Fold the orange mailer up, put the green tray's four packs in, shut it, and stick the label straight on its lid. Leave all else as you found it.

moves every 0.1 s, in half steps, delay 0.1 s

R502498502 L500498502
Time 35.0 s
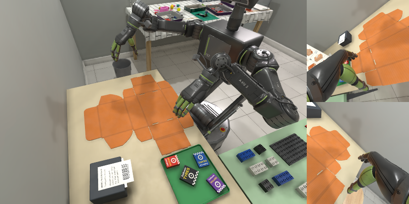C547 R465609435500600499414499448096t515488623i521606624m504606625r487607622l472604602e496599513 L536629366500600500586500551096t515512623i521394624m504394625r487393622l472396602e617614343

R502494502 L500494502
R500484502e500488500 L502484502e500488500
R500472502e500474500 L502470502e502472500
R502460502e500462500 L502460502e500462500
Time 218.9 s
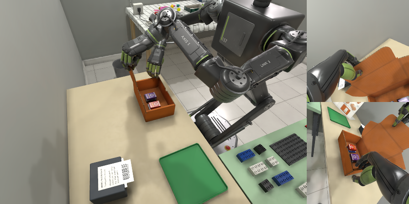C547 R505637433495599488466487407030t515524625i521569625m504570625r488570622l473572609e535606533 L477593386475596491591527530000t515463624i524449625m506449625r490460565l479461558e557579340

L528512506486502540500i495516493m498515491r500500497
L531518509484500547500t504468484r500500497l500500497e525536476
L533524509482500549500i495517492r500500497e524536480
L535530509481500551500t505470485i499518491r500500497l500499498
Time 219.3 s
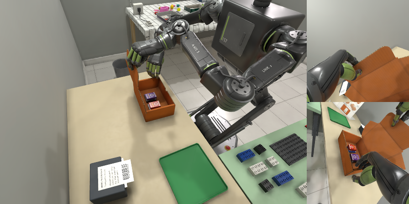C547 R506637433495599488466487407031t515524625i521569625m504570626r488570622l473572609e535605533 L481593388446582482578557526000t514461623i519449625m506449625r491460561l479461555e562586335

L534538507483500551500m499516490r500499497l500499498
L533544509484500549500
Rm500506503 L526550508483500545500e519550502
L520552506484502540500i494517492m499517490r499499499l500499499e515542505
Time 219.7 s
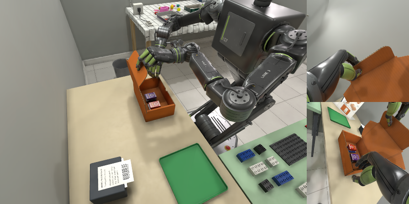C547 R506637433495599488466487407031t515524625i521569625m504570626r488570622l473572609e535606533 L487596389422558474554582519000t516460623i525449625m506448625r491460558l479460553e565594334

L511552502487502536500e512538510
L506548501488500529500
Rm500506503 L502540502490500521500i493515493m499515492r500499499l500499499
L500536500494500512500
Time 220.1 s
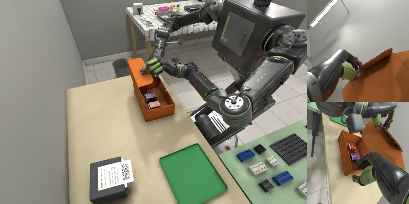C547 R506637433495599489466487407031t515524625i521569625m504570625r488570622l473572609e535605533 L490603390409528470526596509000t516462624i527450625m506449625r490459557l478459552e568603336

L498528500
L498520498500500498500t503470485i497519491m499518490r500499499
hold
hold
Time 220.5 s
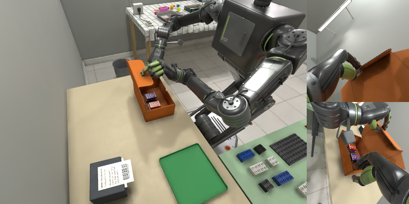C547 R506637433495599488466487407031t515524625i521569625m504570625r488570622l473572609e535606533 L490605390407521469520598507000t515461624i521448626m506447625r490458556l478458551e568604337

R498500498500500500500m500505503 L498500498500500500500
hold
hold
Rm500497499 Li496517492m499516491
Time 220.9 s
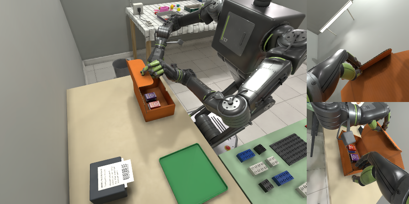C547 R505637433494599488466487407033t515524625i521569625m504574628r488570622l473572609e535606533 L490604390407519469518598506000t515461624i523449625m505449625r490457556l478458551e568604337

Rm500495498
Rm500495497
R502498500m500495497
hold
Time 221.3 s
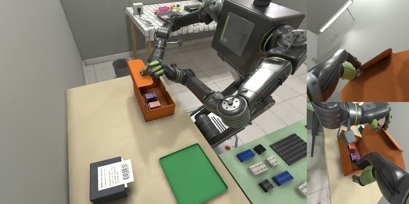C547 R505637433495599488466487407031t515524625i521569625m504571626r488570622l473572609e535606533 L490604390407520469518598507000t516462624i524449625m507449625r490457556l478458551e568604337

Rm500496498 L502498500500500500500
hold
Rm500496499
Rm500496499
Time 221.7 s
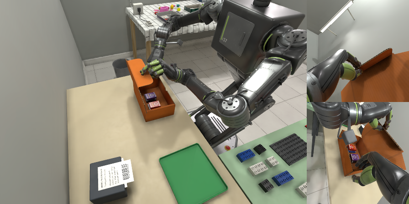C547 R505637433495599488466487407031t515524625i521569625m504571625r488570622l473572609e535606533 L490603390407519469518598507000t516461624i524449625m507449625r490457556l478458551e568604337

hold
R502498500m500495499 L502498500500500500500
hold
hold
hold
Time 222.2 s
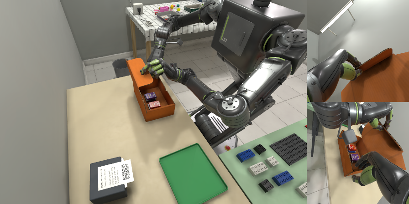C547 R505637433495599488466487407031t515524625i521569625m504570625r488570622l473572609e535606533 L490603390407518469517598507000t516461624i524449625m507449625r490457556l478458551e568604337

Rt500498500i500502500m500497499r500502500l500502500 Lt501473487i496514493m498513492
Rt500495500i500505500m500502499r500505500l500505500 Lt500487495i498507497m499506497
Rm500503499r500505500 Lt500501500i499500500m501500500
Rm500503499 Lt500502500i498497500m501497500
Rm500503500 Lt500504500i500495500m500496500
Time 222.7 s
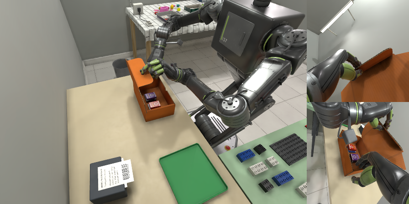C547 R505637433495599488466487407038t515520625i521574625m504572624r488575622l472577609e535606533 L490603390407518469517598507000t516463624i525448626m507448625r490457556l478458551e568604337

Rm500502501 Lt500512500i500486500m501486500r500502502l500501501
Lt500519500i499477498m500479499r500502506l501502505
Lt499514500i498477498m500480498r500501505l500501504
Lt499507500i498482497m499482498r500500503l501502504
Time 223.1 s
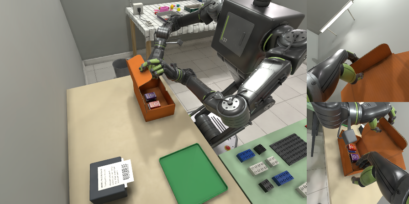C547 R505637433495599488466487407040t515519625i521574625m504574625r488575622l472577609e535606533 L490603390407519469518598507039t516480624i524425624m507426624r490459561l478460555e568604337

Li499498500m498489499r500500502l501502503
Li500505501m499500501r500500502l501501503
Li501507502m500507502r500500502
Li501506501m500508501r500500502
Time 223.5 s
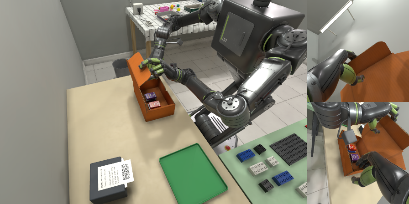C547 R505637433495599488466487407040t515519625i521574625m504574625r488575622l472577609e535606533 L490603390407519469518598507046t515481624i523422624m506418624r490459563l479461558e568604337

Li501505501m500505501r500500502l500500501
Lr500500502l500500501
hold
hold
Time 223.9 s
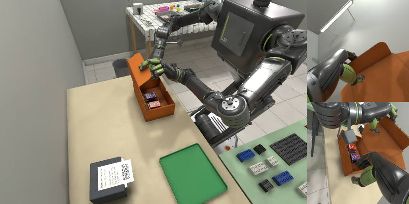C547 R505637433495599488466487407040t515519625i521574625m504574625r488575622l472577609e535606533 L490603390407519469518598507041t515481624i524426626m506425625r490459565l479461559e568604337

R502498498502500500500 Li499502500
R501498496503500497500 L503498497
Li499501500
hold
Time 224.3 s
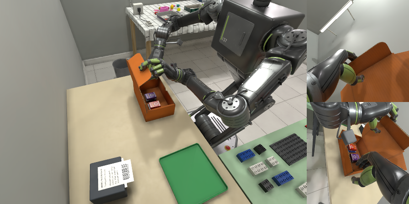C547 R505637432496599490466489407040t515519625i521574625m504574625r488575622l472577609e535606532 L490603390407519469518598507040t515481624i524427626m506425626r490459566l479461559e568604337

Li500500499
hold
hold
hold
L504500499502500498500i500499500
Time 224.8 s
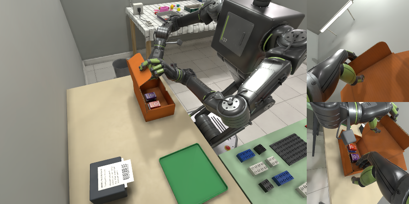C547 R505637432496599490466489407040t515519625i521574625m504574625r488575622l472577609e534606532 L490603390407519469518598507041t515481624i524426625m506425626r490459566l479461559e568604336

L506504501502500491500
L509502502505500487500
L511490502507500484500
L513476503506500480500
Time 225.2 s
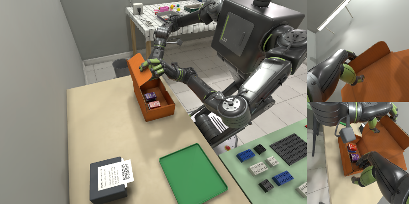C547 R505637432496599490466489407040t515519625i521574625m504574625r488575622l472577609e534606532 L491604390408525470523597509042t515481624i524424625m506424626r490459566l479461559e569604336

L524464505509500477500
L535460509510500473500e493478495
L538460512510500471500e487476499
L536456506509500469500e486476503
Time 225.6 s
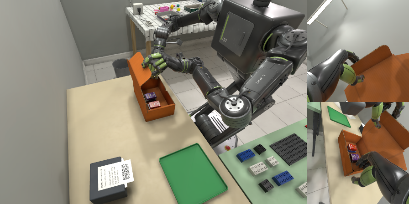C547 R505637432496599490466489407040t515519625i521574625m504574625r488575622l472577609e534606532 L496598392415545472542589515041t515481624i524425625m506425626r490459566l479461559e567599335

L531444493514498460500e485468497
R498488500497504497500 L531440473521502454500e498462482
R483464506489518486500 L539462436533508464500e548482440
R469444515480532476500 L545488400546512477500e609502402
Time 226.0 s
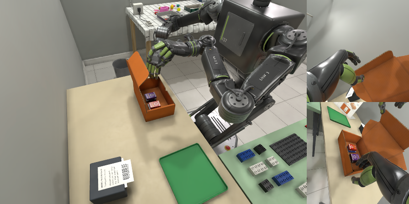C547 R504636433498599488463488408040t515519625i521574625m504574625r488575622l472577609e534605532 L504588389431570481566571524041t515481624i524425625m506425626r490459566l479461559e570593329

R460438532475538471500 L544506384551512482500e650504391
R454444551475538471500 L537514383551512482500e669492403
R450462571475538471500 L524522386549512483500e672478425
R446478578473538471500 L508534390549512483500e653468451
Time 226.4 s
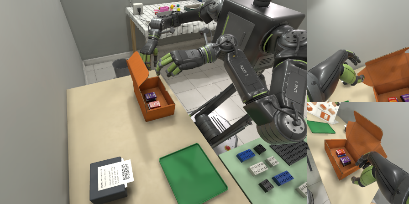C547 R495623440513594469437483424040t515519625i521574625m504574625r488575622l472577609e540598542 L512590366442580514578548540041t515481624i524425625m506425626r490459566l479461559e604592308

R436482572473538473500 L487548396551512482500
R426482555475536473500 L466560405551512482500
R418482529475536471500 L451570417551512482500
R413480505475538471500 L439574438548510485500
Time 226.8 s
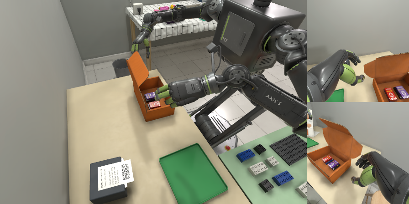C547 R484620453519584449418485445040t515519625i521574625m504574625r488575622l472577609e544595547 L509599348455577545586524545041t515481624i524425625m506425626r490459566l479461559e619588305

R416478482475538471500 L433572476537508490500
R427480465478534474500 L440560507523506493500
R452486443484524483500 L467534516509502496500
R479490435492514492500
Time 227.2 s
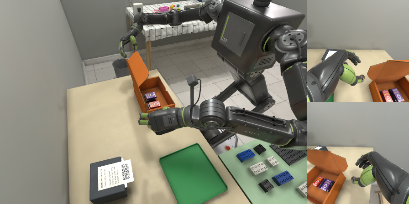C547 R464615448519567428404498473040t515519625i521574625m504574625r488575622l472577609e535601536 L495614342465564568590503543041t515481624i524425625m506425626r490459566l479461559e609596308

R496492456
R503496485500502500500 L504498501500500500500
hold
hold
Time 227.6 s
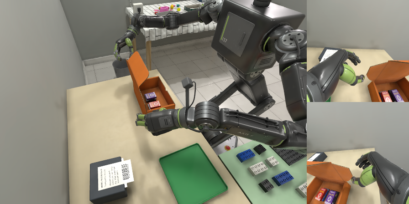C547 R462614440518564426403500477040t515519625i521574625m504574625r488575622l472577609e533603532 L495615343465564568590503544041t515481624i524425625m506425626r490459566l479461559e609596308

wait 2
R502498502
L502496502
R500498502
hold
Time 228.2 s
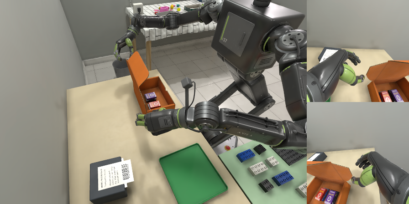C547 R462614440518564426403500477040t515519625i521574625m504574625r488575622l472577609e533603532 L495615343465564568590503544041t515481624i524425625m506425626r490459566l479461559e609596308

hold
R512496481t500504500i500497500m500497500r500497500l500497500 L496496517t500498500i500501500m500503499
R522496460t500506500i500495500m500495500r500495500l500495500 L489496535t500495500i500504500m500506499
R524496450500502500500t500506500i500495500m500495500r500495500l500495500 L487494544m500505500
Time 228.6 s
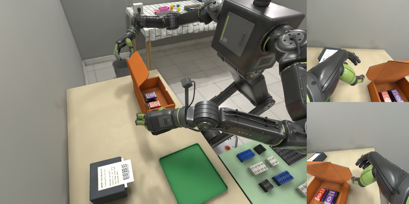C547 R463614439518564426403500477039t515520625i521574625m504574625r488575622l472576609e532603531 L494614344465564568590503544040t515481624i524425625m506426625r490459566l479461559e608596309

R522496454t500505500i500495500m500495500r500495500l500495500 L489494543t500496500i500504500m500504500
R514496472t500505500i500495500m500495500r500495500l500495500 L489494543t500496500i500504500m500504500
Rt500505500i500495500m500495500r500495500l500495500 L491494541t500496500i500504500m500505500
R502498502t500505500i500495500m500495500r500495500l500495500 L495496526t500496500i500504500m500504500
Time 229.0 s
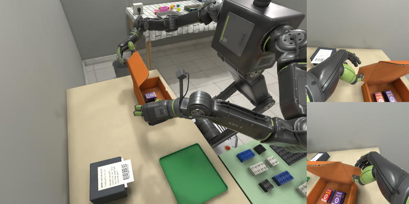C547 R467614430517565426402500478025t515527625i521567625m504567625r488568622l472569609e531605527 L492614353465564568590503544029t515476624i524430625m506432625r490459566l479461559e603598311

Rt500505500i500495500m500495500r500495500l500495500 L500498510t500496500i500504500m500504500
Rt500505500i500495500m500495500r500495500l500495500 Lt500496500i500504500m500505500
Rt500505500i500494500m500495500r500495500l500495500 L502498500t500496500i500504500
Rt500506500i500494500m500495500r500495500l500495500 Lt500496500i500504500m500505500
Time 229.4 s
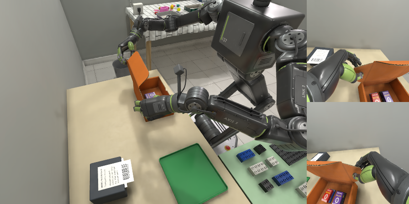C547 R467614430517564425402500478011t515534625i521560626m504560626r488561622l472562609e531605528 L491614357465565568590503544017t515470624i524436625m506439625r490459566l479461559e602599312

Rt500506500i500494500m500494500r500495500l500495500 Lt500496500i500504500m500505500
Rt500506500i500494500m500494500r500495500l500495500 Lt500496500i500504500m500505500
Rt500503499i500497499m500499499r500493500l501493500 Lt500496500i500504500m500505500
Rt500507497i499496498m500500499 Lt500496500i500504500m500505500
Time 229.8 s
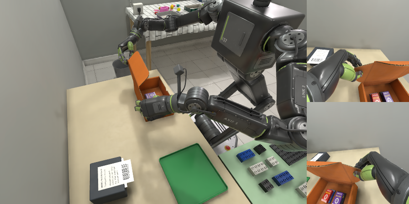C547 R467614430517564425402500478000t515539625i521554627m504554626r488554622l472556609e531605528 L491614357465565568590503544007t515465624i524441625m506445625r490459566l479461559e602599312

R506498499500504500500t501511495i499495497m500499498r500497499 L504498501500498500500t500495500i500504500m500504500
R518498500500520500500t501514495i499494498m500498499r500497499l500499500 L515500511500480500500t500495500i500505500m500501500
R533498499500538500500i500494498 L525498521500460500500t500500499i500505500
R544496496500548500500t501512496 L533496527500450500500t500497499i500501500m500503499
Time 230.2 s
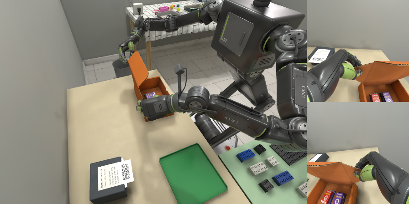C547 R468614430512565425401500484000t515540624i521554625m504554625r487552622l473551609e532605529 L491614357461565566587502549001t515462625i524445625m506447626r490459566l479461559e603600312

R545496492500548500500r501495498 L532494532500448500500t501493498i499502499m500506497r500500499l500500499e487540523
R544496486498546500500 L529494537500448502500t502488496i499502498m499508496r500500497l500500497e467542534
R545496482498544500500 L524494544500448502500t503488496i499504498m499509495l501500497e449546546
R544498476498538498500 L520496551500450502500t504491497m499511495r500500497e431546558
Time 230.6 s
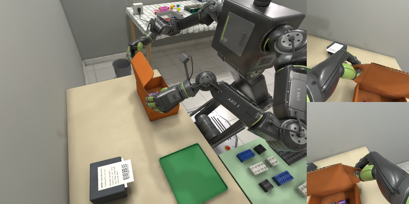C547 R475613429485565425402499519000t515541624i521554626m504554625r487553623l472551609e535612526 L497613362440565547563503577000t514460624i524446625m507445627r490459564l479461558e601607316

R541500470500534498500 L516498552500454502500t504493498i498506498m499511495r500500497l501499497
R535504465500528500500t500510497e486530427 L507500552500456500500
R532506462500522500500 L504502552502458500500t505493498r500500497l500500498
R535510465498514500500t496510497 L506506552501462506500l500500498
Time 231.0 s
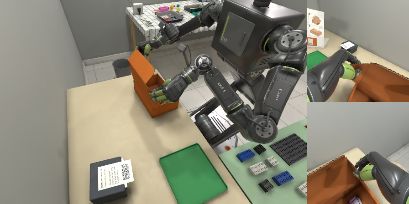C547 R482612425463564433412499547002t519541625i521561627m504555625r488548621l472551609e532621510 L501613370426565519528503596000t513458623i523445626m507445627r491459560l479460554e583617333

R539518473498506502500 L513512548498464511500i499508497r499499497
R544526484499498506500 L523522538499468515500e494560583
R545534492499490506500t497513495 L531532528498472519500t500491497i499508497l500499499e529580586
R543544499500486508500 L535542521498478519500e548572569
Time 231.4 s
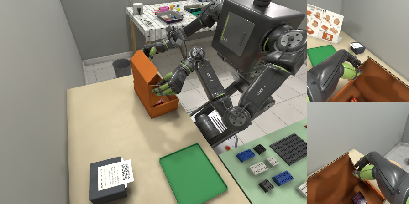C547 R487614423455561435416495554007t519539625i522566628m504557626r488548621l472551609e534624506 L503614376419558500504505600000t518460624i524443626m506447626r490459557l479460552e579624345

R539546501498484511500 L535548517498482519500t498492497r500499499l500499499e554558549
R538548504498486511500 L532556513497486521500e562550537
R534552505498488511500 L530560508497488523500t497492497i498508497r500499499l500499499e568546530
R528552506499490513500t501512495 L528560506497490523500e572538527
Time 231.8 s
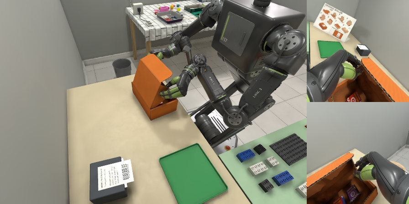C547 R495622425453557432414488549006t517540625i522567628m504555625r488548621l472551609e542627516 L511622378411544486487506599000t519460624i524444626m506447626r490458557l478459551e590637356

R524550507500492510500 L523558503497492521500e567530524
R515532503501494506500 L513540503497496513500t496491497m499507496e542518515
R507512496 L502520502
hold
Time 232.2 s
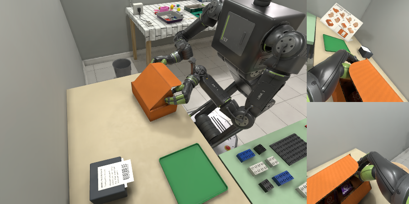C547 R499631428451552430414481547004t517540624i522564628m504554625r488548621l472551609e550628523 L516631378407529479480505598000t518461624i523446625m506448625r490458556l478458551e603643360

L500510500502502498500
Rt502512496m501500500r500501501 Lt495490496i499505498r500499500
Rt502509497i499488496m501500500
R503498495t500503499i500496499m499500500r500501500
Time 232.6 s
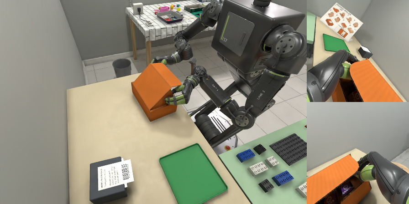C547 R499632428451552430414481546004t517540624i522564628m504553625r488548621l472551609e550628523 L516631378406529479480505598000t518461624i523446625m506448625r490457556l478458551e603643360

R502498498t499499500i500501500m499501500l500501500
R502496498t499497500i500503500m499503500r500504500l500504500 Lt494491497m500506497
Rt499495500i500505500m500506500l500505500 L498508500
Rt499483500i500512498m500512500r499520501l500517500
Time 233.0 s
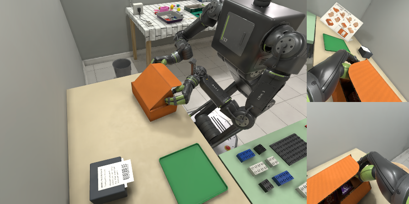C547 R499631428452553430413481545008t517538624i521567628m503556625r488550621l472554609e550628524 L516631378407529479480505598000t517461624i523446625m506448625r490457556l478458551e603643360

R502498500502496498500t498473500i500521496m500523501r500528501l500528500
R510494506517478486500t499466500i499526496m500535501r500540500l498534498
R518490515535458472500t499467499i499533495m501535500r500537501l499528496e450420552 L500504498t496489496i500503499e510506510
R518484525542450468500i500519499m501524500r500524500l501518495e443394558 Le515508513
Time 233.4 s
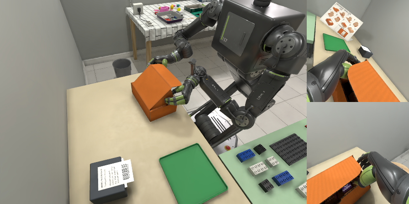C547 R500631428459558430409483539058t515512625i521588625m503580626r488580622l472582610e548625526 L516631379407529479480505598000t516462624i523447624m507448625r490457556l478458551e603643361

R513482530544450468500t500487498i501507500m500513499r500513499l502510495 L501504496
R497472533542456468500l501507496 Le510504506
R472454539536466469500i500498501
R450438532532472470500m500501500 L501504496
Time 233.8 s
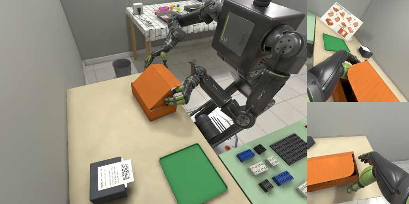C547 R503627436503585447400503499096t515488623i521607624m504606625r488606622l473601604e535599537 L516632378407529480480505598000t516462624i524447624m507449625r490457556l478458551e606645363

R435430502534474468500
R431432466535472465500
R436444434535472465500
R447462418536474467500
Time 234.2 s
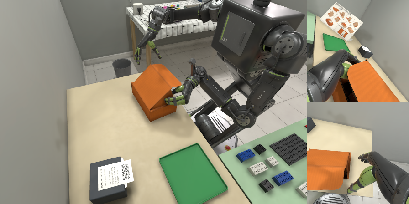C547 R490614436533590472406529483096t515487623i521606624m504607625r488607622l473602603e518589517 L516632378407529480480505598000t516462624i524447624m507449625r490457556l478458551e606645363

R463484410534474470500
R475502407533476472500
R487516415529480475500
R496526425526482478500e502468370
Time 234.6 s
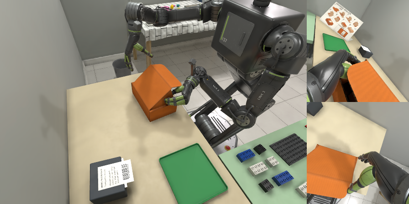C547 R484610420555584499418553477096t515487623i521606624m504607625r488607622l473602603e510582491 L516632378407529480480505598000t516462624i524447624m507449625r490457556l478458551e606645363

R501534430524484480500e512460372 L502502498
R501546430517488486500e524472378
R498558429
R497546451502500500500
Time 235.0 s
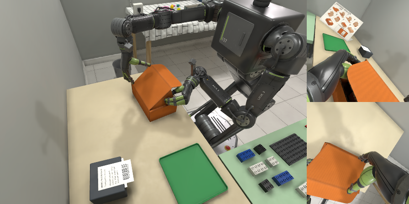C547 R484617405566572520431569478096t515487623i521606624m504607625r488607622l473602603e512575463 L516632378407529480480505598000t516462624i524447624m507449625r490457556l478458551e606645363

R498522482
hold
R501500504
hold
